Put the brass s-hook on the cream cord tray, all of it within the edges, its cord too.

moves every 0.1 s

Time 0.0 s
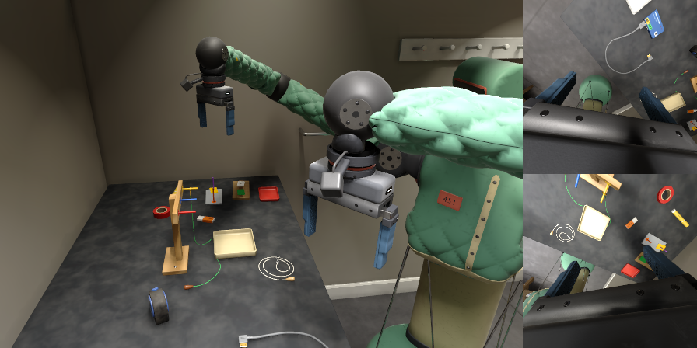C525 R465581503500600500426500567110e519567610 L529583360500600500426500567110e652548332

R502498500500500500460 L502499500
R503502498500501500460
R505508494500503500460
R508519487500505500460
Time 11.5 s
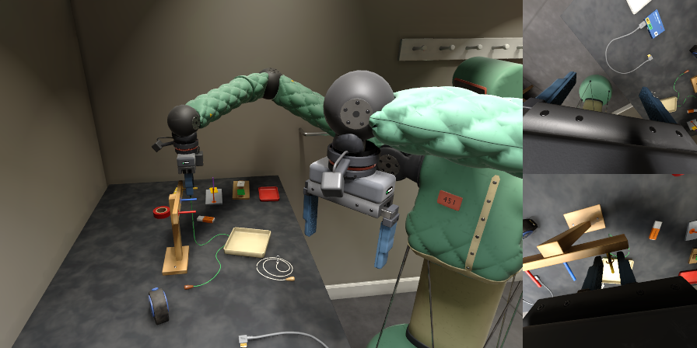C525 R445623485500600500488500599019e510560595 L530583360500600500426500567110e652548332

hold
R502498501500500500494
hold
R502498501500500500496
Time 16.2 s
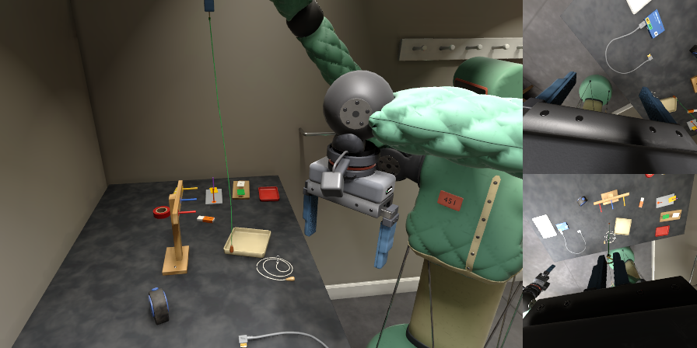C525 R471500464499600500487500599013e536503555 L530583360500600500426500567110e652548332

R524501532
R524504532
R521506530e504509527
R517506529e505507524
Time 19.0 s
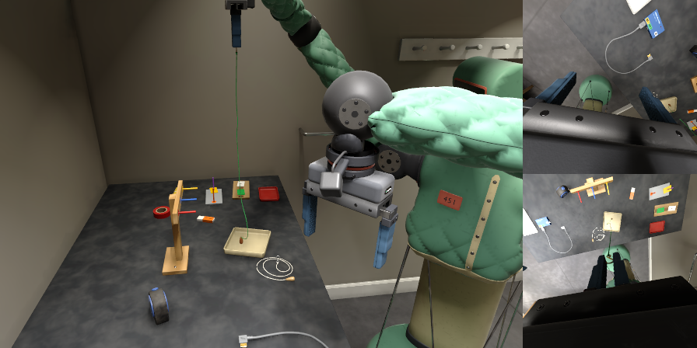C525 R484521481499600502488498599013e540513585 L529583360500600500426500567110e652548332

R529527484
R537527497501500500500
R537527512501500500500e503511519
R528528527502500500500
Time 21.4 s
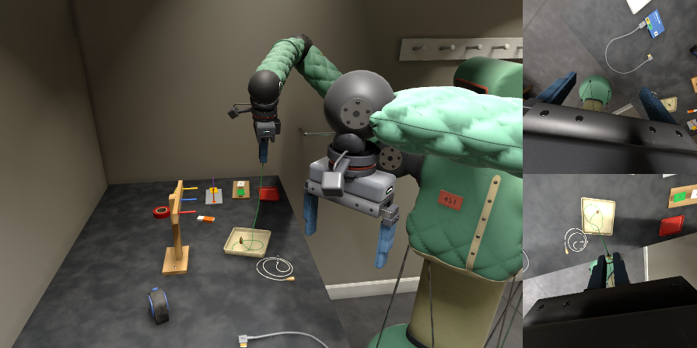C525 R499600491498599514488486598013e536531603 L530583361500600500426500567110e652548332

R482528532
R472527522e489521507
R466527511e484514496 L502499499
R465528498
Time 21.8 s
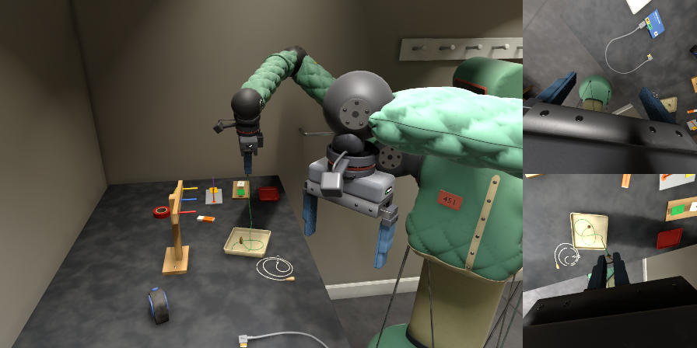C525 R486614499499599514488486598013e533542609 L529583360500600500426500567110e652549332

R467527487
R474526477
R483526470
R495526466e468504463
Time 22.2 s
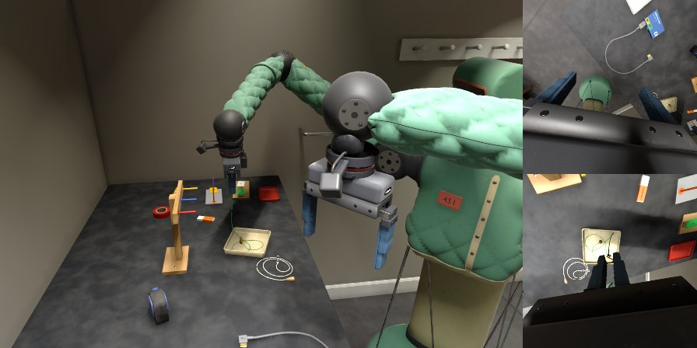C525 R476626488498599515488485598013e521545599 L529583360500600500426500567110e652548332

R507527464e471502462
R520528468
R529527475
R535528488 L502498501
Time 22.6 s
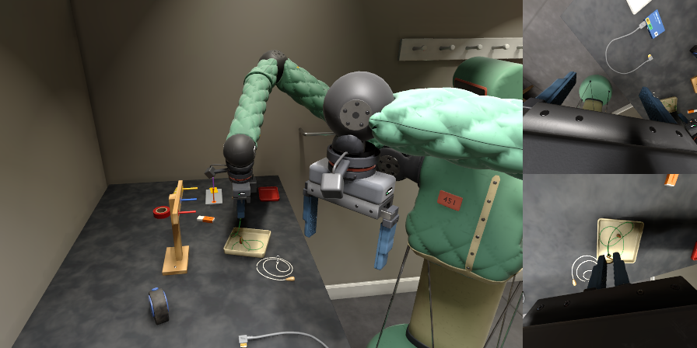C525 R485639476498599515488485598013e513544586 L530583360500600500426500567110e652548332

R537528502
R529528517
R516527528
R502528526
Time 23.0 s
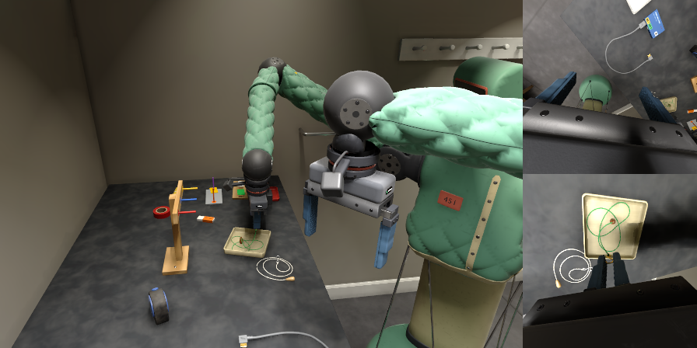C525 R495653484498599514488486598013e513551592 L530583361500600500426500567110e652548332

R491527517e493515502
R490526507
R494525501 L502499498
R498519499
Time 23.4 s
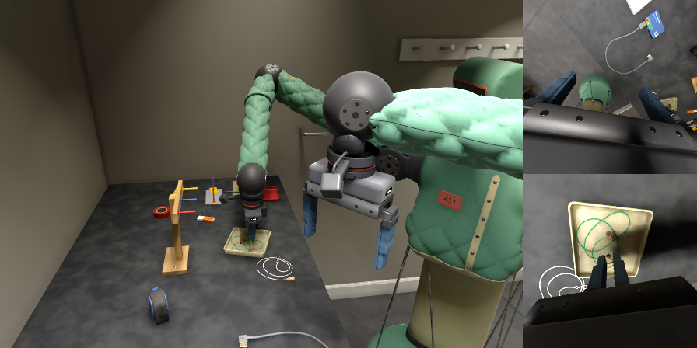C525 R491665486498599515488485598013e510556593 L529583360500600500426500567110e652548332

R501511500
R502504501
R502500501
hold
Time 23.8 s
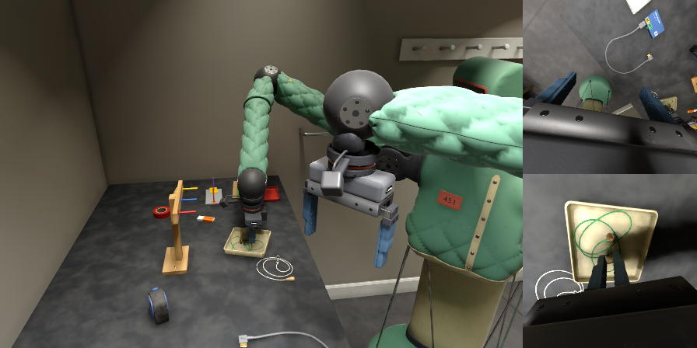C525 R491667487498599514488485598013e509558592 L530583361500600500426500567110e652548332

hold
hold
hold
R501498501
R500498500
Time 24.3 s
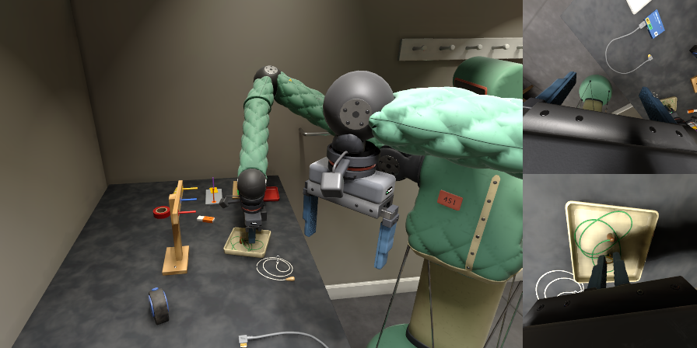C525 R491667487498599515488485598013e509558592 L529583360500600500426500567110e652548332

hold
hold
R501499501500500501515
hold
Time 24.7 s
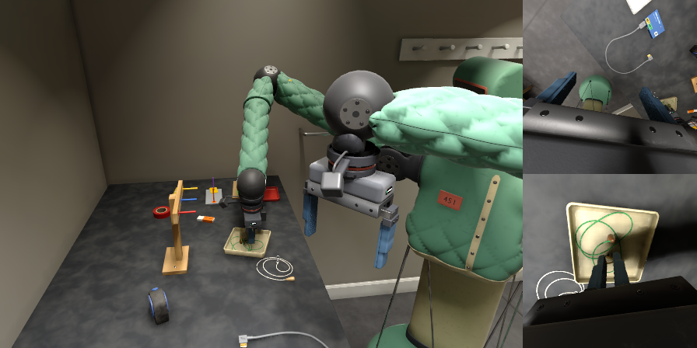C525 R490667486498599515488485598013e509558592 L529583360500600500426500567110e652548332

R501498501500500500500
hold
R502497500
R502493500
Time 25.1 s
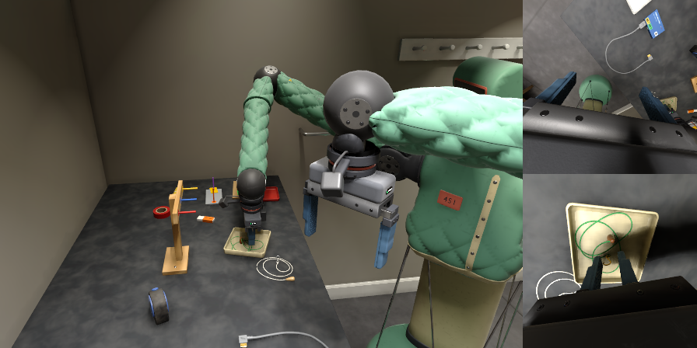C525 R490667486498599514488485598028e509558592 L529583360500600500426500567110e652548332

R502486500
R501472501
R501458501
R502450501
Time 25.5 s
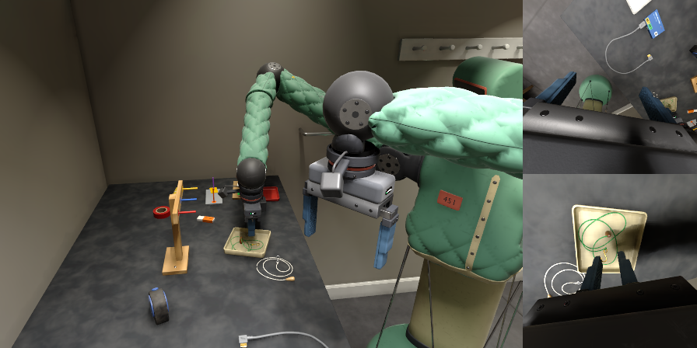C525 R490656486498599514488486598028e512554595 L529583360500600500426500567110e652548332

R502449500e512481501
R502456500e510483499
R501465500e506487498
R501480501
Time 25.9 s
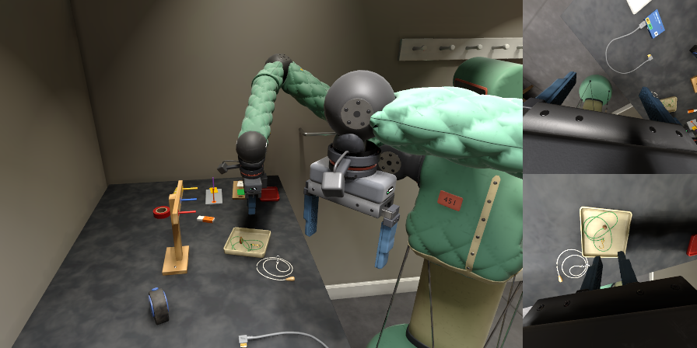C525 R490637486497599514488485598028e519547597 L530583360500600500426500567110e652548332

R501492501
hold
hold
hold
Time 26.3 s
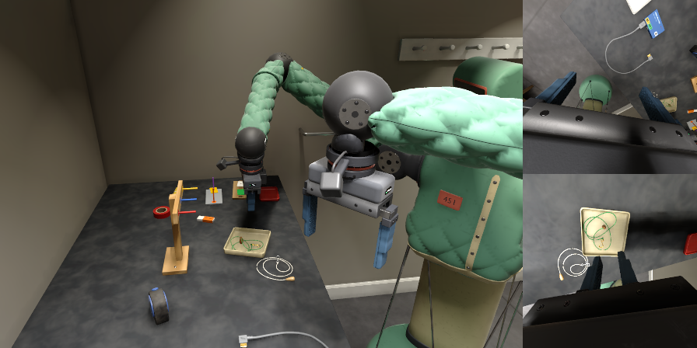C525 R490636487498599514488485598028e519547598 L529583360500600500426500567110e652548332

hold
hold
hold
hold
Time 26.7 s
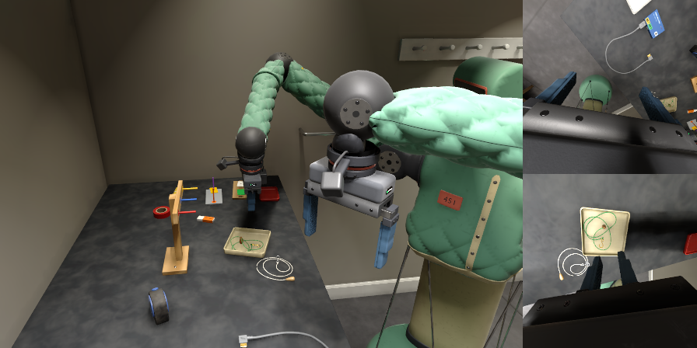C525 R490636487498599515488485598028e519547598 L529583360500600500426500567110e652548332

hold
hold
L502499500
hold
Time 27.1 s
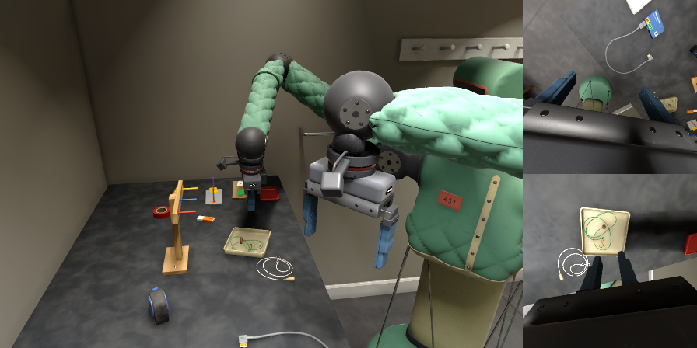C525 R490636487498599515488485598028e519547598 L529583360500600500426500567110e652548332

done
